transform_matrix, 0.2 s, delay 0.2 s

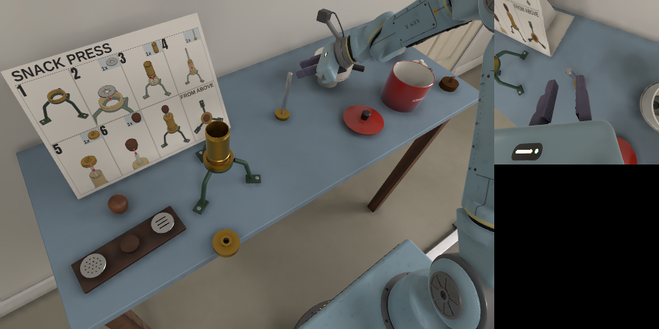R 623 -145 178, 65 47 -60, 59 -81 0, 30. Camera 171 380 678, 46 -37 -81, -58 -82 5
matrix: 0.481 0.592 0.647 0.623 0.356 -0.806 0.473 -0.145 0.801 0.003 -0.598 0.178; gripper: 0.030

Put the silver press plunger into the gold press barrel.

matrix: 0.481 0.593 0.646 0.625 0.356 -0.805 0.474 -0.144 0.801 0.002 -0.598 0.174
